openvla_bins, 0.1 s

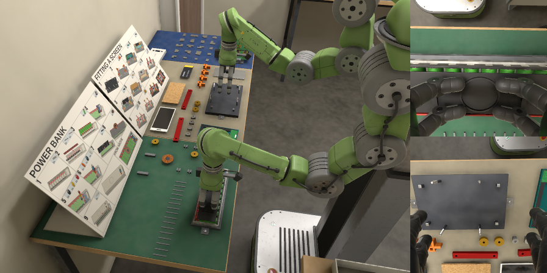R 88 -233 1339, -1 72 69, -16 68 -71, 126, tips 18 -74 147, 18 74 147, -18 74 147, -18 -74 147. L 18 199 1056, -2 72 69, -18 68 -71, 33, tips 19 26 129, 18 -23 129, -18 -23 129, -18 25 129. Base. Camera 899, 1 -72 -69

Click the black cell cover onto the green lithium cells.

127 128 128 128 128 128 255 128 128 128 128 128 128 128 128 128 128 128 128 128 125 125 128 128 128 36 128 128 128 128 128 128 128 128 128 128 128 128 128 128 128
